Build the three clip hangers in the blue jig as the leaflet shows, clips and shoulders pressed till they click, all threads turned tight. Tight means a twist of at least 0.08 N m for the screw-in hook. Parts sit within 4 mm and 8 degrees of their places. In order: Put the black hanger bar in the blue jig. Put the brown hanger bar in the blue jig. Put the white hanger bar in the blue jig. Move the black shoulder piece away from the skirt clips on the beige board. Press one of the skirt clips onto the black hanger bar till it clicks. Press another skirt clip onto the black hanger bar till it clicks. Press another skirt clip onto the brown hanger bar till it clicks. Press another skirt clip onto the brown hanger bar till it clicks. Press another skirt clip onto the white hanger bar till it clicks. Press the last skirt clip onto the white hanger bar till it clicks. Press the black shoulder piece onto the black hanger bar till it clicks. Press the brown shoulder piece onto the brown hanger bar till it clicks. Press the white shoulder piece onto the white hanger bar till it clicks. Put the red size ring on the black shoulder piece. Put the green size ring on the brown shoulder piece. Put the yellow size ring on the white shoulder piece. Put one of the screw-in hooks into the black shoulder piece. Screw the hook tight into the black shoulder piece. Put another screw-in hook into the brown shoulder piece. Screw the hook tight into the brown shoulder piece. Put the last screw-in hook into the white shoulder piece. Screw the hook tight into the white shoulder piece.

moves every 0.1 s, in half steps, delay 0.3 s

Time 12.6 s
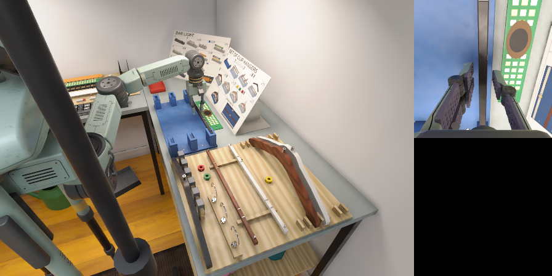C539 R482655491500600499594500533030e407605443

R504452485
R512450453
R521464421
R523478405
R526486399
R526492399
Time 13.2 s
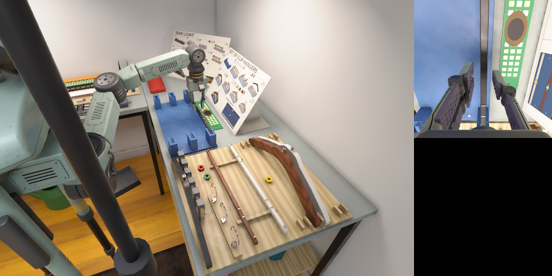C539 R485646482500600500594500533030e405599442

R526496399
R526500399
R526500399
R527500401
R527502401
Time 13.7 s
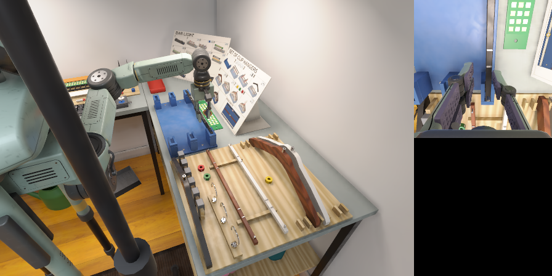C539 R492644454500600500594500533030e403596440

R526504399
R525504397
R526504399
R527504401e545478493
R526506402e552498499
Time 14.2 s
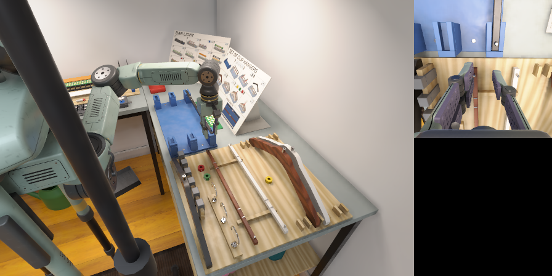C539 R499644426500600500594500533030e410592440

R526508399e561518504
R526510399e567510498
R526512399e569494489
R525514404e567490485
R524520408e573510487
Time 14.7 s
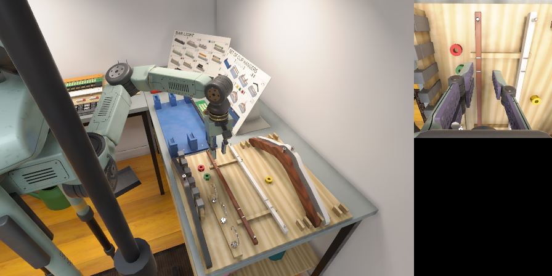C539 R506646399500600500594500533030e425591439

R517528431e563534495
R511530458e542534499
R505520481
hold
hold
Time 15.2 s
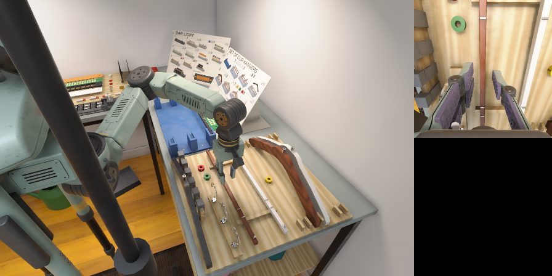C539 R511652378499600500594501533030e443595436

hold
R500520500
R500542500
R500550500
R500542500501500498500
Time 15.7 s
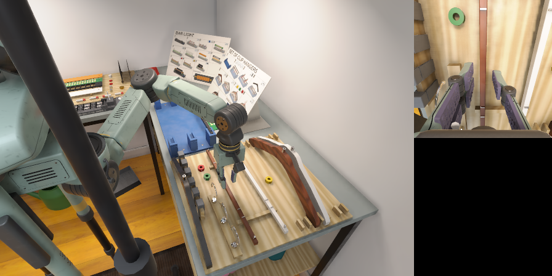C539 R511656377500600499594500533030e443596437

R500526500
R500512500
R500504500
hold
hold
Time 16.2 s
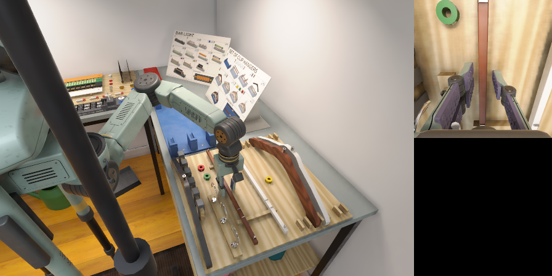C539 R511664377500600500594500533030e444600437

R500500500500500500470
hold
hold
hold
hold
hold
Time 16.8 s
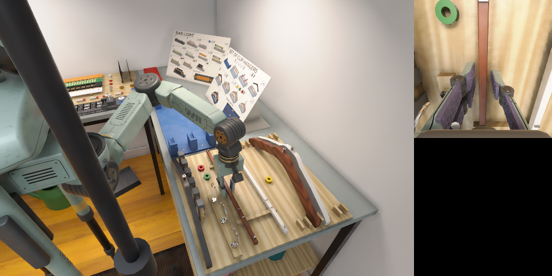C539 R511664377500600500594500533018e444600437

hold
hold
hold
hold
R496476507
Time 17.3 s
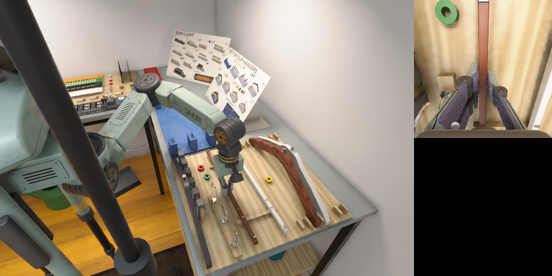C539 R511664377500600500594500533011e444600437

R492452519
R478450546
R466460573
R460470586500500503500
R456476591499500504500
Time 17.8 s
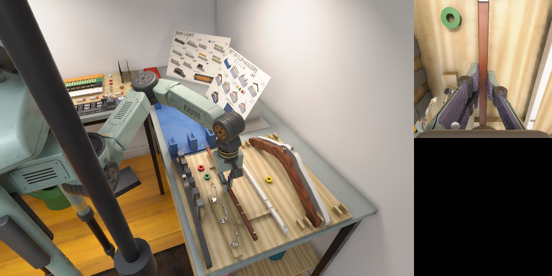C539 R509656382501600500594499533010e438597439

R456482591499500504500
R458484595499500504500
R457486594501500506500
R458488592501500506500
R458488592499500504500
